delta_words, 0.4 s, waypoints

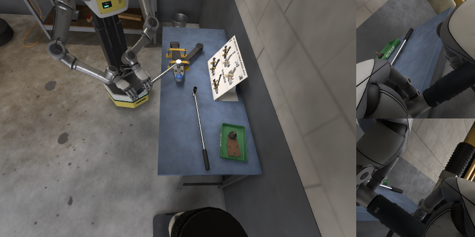R -230 959 708, 50 78 -37, 50 -61 -62, 11, tips 15 27 135, 25 57 136, 6 51 135, -11 56 131. L -166 951 789, 19 98 -6, -66 17 73, 17, tips 16 -34 134, 25 -67 136, 6 -67 135, -11 -68 131. Base. Camera 1025, 6 87 50, 100 -7 0

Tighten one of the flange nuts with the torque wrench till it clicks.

R left 2 up 1 tipaway 0 close 11t500505499i500498499m500499500r500500500 L away 2 tipaway 0t500500500i500500500m500500500r500501500 B500500500
